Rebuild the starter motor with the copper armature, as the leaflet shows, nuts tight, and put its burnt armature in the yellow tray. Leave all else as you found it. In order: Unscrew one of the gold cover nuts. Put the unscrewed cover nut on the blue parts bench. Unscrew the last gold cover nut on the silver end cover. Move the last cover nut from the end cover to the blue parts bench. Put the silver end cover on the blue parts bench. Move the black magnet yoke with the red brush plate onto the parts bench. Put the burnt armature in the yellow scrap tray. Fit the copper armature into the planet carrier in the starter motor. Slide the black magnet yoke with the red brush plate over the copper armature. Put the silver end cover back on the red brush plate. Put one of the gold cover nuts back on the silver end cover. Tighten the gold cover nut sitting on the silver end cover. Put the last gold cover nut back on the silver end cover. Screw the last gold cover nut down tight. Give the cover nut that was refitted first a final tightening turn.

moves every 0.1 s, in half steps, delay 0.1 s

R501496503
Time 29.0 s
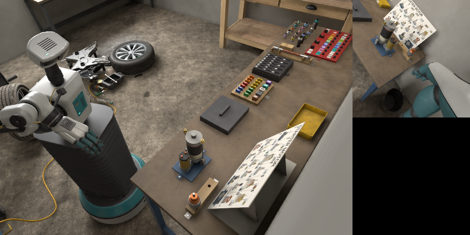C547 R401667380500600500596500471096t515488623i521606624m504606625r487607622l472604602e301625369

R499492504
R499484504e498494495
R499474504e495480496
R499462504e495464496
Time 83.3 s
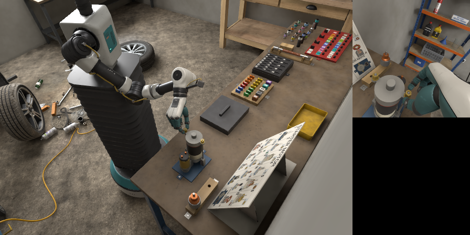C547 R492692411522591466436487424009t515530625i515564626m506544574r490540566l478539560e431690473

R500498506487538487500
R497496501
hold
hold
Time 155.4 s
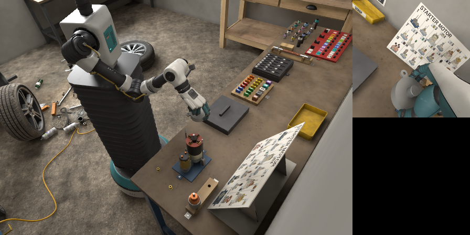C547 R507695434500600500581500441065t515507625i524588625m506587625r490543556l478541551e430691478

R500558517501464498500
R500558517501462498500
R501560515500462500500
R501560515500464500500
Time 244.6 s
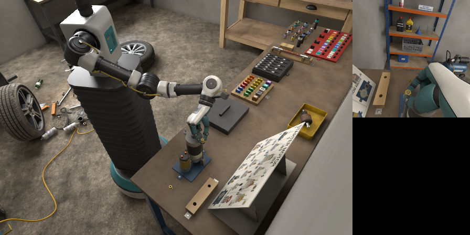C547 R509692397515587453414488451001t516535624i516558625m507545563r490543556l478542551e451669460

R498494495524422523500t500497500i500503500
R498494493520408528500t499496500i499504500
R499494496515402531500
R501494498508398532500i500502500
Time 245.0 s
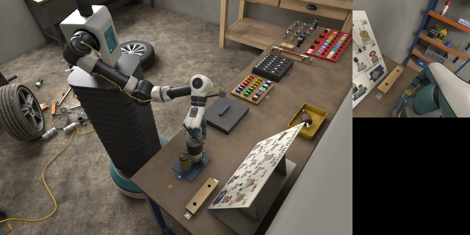C547 R509692396519595476453488413006t517532624i515561626m507545563r490543556l478542551e443679458

R503494499501392528500m500500502r500498502l500499501
R500494500497390522500m500498507r500498506l501498505
R499494502493388519500t499499500m500499504r500500505l500498504
R499496502492394512500m500499507r500500503l501498504
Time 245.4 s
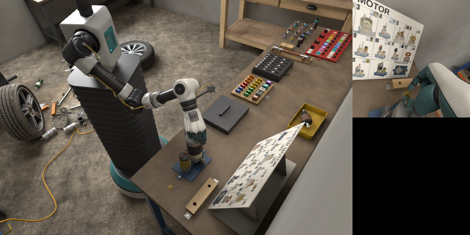C547 R509692396511599491530488405008t516531624i515563626m507544565r490541558l478541552e433687453

R497496501494398506500r500500502l501498503
R497496501497400503500m499500505r500500502
R497496501497400501500r500500502l500500502
R499496502496400501500m500500502r500500502
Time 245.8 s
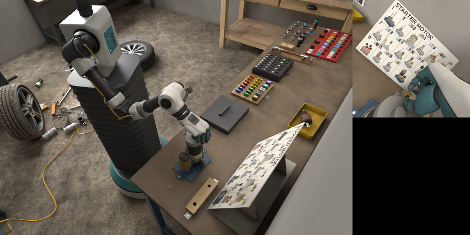C547 R509692396510599494587488453008t515530624i516564626m507543572r490541563l479538557e421689437

R497496501492400499500m500500501r500500502
R497496501488398498500l500501501
R497496503485394495500r500499501
R497496503482394490500r500499501
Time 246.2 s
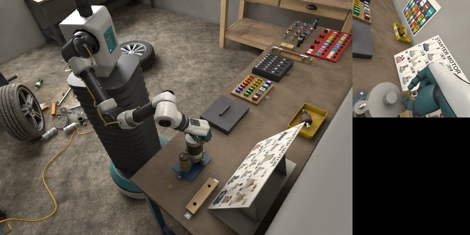C547 R509692396515599496593488535008t515530624i516564626m506543574r490541565l478539559e417678419

R495496502481398483500l501500501
R494496500481400476500
R492498499483402469500
R492498499488408466500
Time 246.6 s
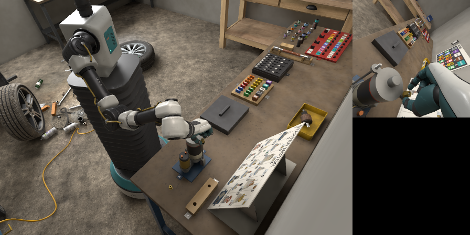C547 R509691396531595499542487590008t515530624i516564626m506543574r490540566l479539560e425668415

R492498499493426470500
R496496501498460482500
hold
R497496503498498499500
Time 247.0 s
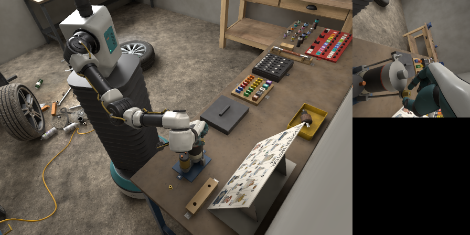C547 R509692395546588512499487599008t515530624i516564626m506543574r490540566l479539560e430661415

hold
hold
R499498504499502502500t499505500i500493500
hold
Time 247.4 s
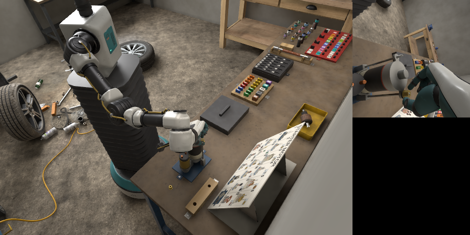C547 R509692396546588512498488599008t515530624i516564626m506543574r490540566l479539560e430661415

R499496504499504502500t500505500i501493499
R497494503499506502500t501500500
R497496503501508503500t501506498i501492497m500500499r500500499l500500499
R499496504502518507500t501511496i502487496m500500497r500500497l500500497
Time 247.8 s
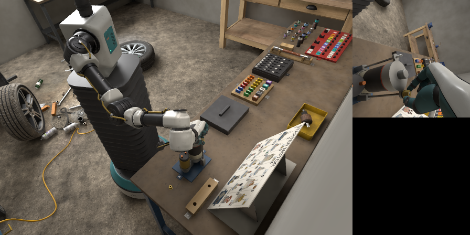C547 R509692396544589510502488599003t515533625i516558626m506543574r490540566l479539560e430662415

R501494504504546518500t502515495i503485494
R502494505507574530500m500500497r500500497l501500497
R502494505512590532500i502485494m500500497r500500497l501501497
R503494503518596527500m500500497
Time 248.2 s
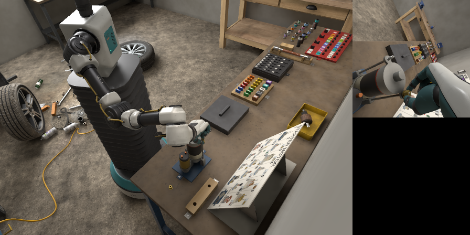C547 R509692396534594500534487593001t514534624i517557626m506543571r490540563l479539557e425668415

R501494503520598522500m500500497r500500497l500500498
R501496503518602515500m500500497l500500498
R499496502518602508500m500500497r500501497l500500498
R497496501516604503500
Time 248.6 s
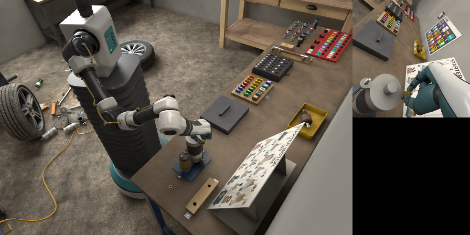C547 R510692396515599496588488546001t514534624i516557625m506544567r490540559l479540554e417677418

R497496501513606500500t504513496m500500497l500501499
R499496504506602500500r499501499l500501499
R498496506503598499500
R498496506503600499500m500501499r500501499l500501499
